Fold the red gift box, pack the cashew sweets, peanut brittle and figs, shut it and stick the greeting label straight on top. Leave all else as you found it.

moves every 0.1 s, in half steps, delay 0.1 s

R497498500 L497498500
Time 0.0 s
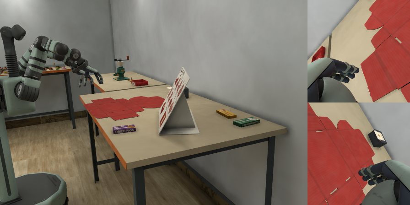C514 R406568655501600500579499562081t513490603i518589604m503590605r489590602e336508667 L378584730500600499421500438081t513510603i518411604m503411605r489410602e296519738

R497494500 L497494500
R497484500e503486500 L497484500e503488500
R497470500e502472501 L497472500e502472501
R497458500e502462501 L497460500e502462501
R496450499e500458497 L497450500e500458497
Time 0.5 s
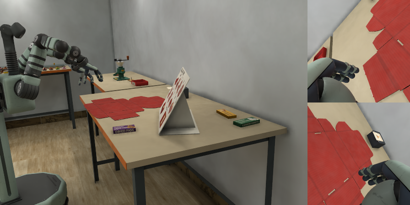C514 R406563655501600500579499562081t513490603i518589604m503590605r489590602e335505667 L378579730500600499421500438081t513510603i518411604m503411605r489410602e296516738

R497446500e500456497 L497446500e500456497
R497452500e503458500 L496454499e501458498
R497458500e503460502 L497458500e502460501
R497460500e502460501 L497460500e502462501
R497460500e502460501 L497460500e502462501
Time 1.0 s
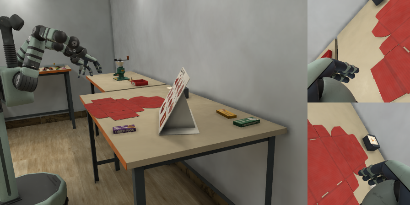C514 R406550655501600500579499562081t513490603i518589604m503590605r489590602e335493667 L378566730500600499421500438081t513510603i518411604m503411605r489410602e296504737

R497458500e503460500 L497456500e501460498
R497456500e503460500 L497456500e501460498
R497458500e502460501 L497458500e502462501
R497460500e502460501 L497460500e503462502
R497460500e503460502 L497462500e502462501
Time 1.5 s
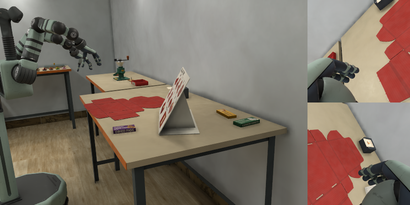C514 R407539655501600500579499562081t513490603i518589604m503590605r489590602e335482667 L378555730500600499421500438081t513510603i518411604m503411605r489410602e296492737

R497466500e506462505 L497468500e503462502
R496480499e506474505 L497480500e505474504
hold
hold
R497496500
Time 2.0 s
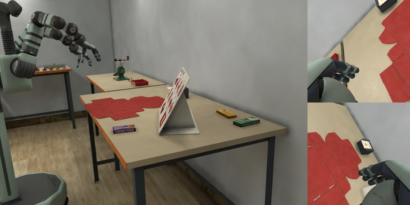C514 R406534655501600500579499562081t513490603i518589604m503590605r489590602e336474667 L378550730500600499421500438081t513510603i518411604m503411605r489410602e296485738

hold
hold
B501498499
B503492496
B507481490
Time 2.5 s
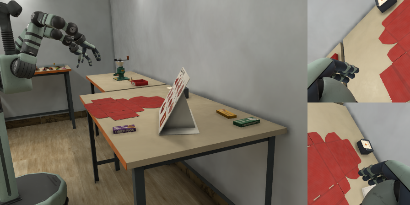C514 R407533654501600500579499562081t513490603i518589604m503590605r489590602e336474667 L378549730500600499421500438081t513510603i518411604m503411605r489410602e297485738

B512470484
B516460480
B518452476
B520447473
B521445472
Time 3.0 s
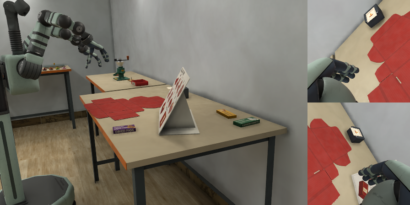C514 R424534633501600500583500556081t513490603i518589604m503590605r489590602e352474653 L401550711500600499417500444081t513510603i518411604m503411605r489410602e317485725

L493496500 B521445471
B520447473
B518451475
B515459479
B512468483
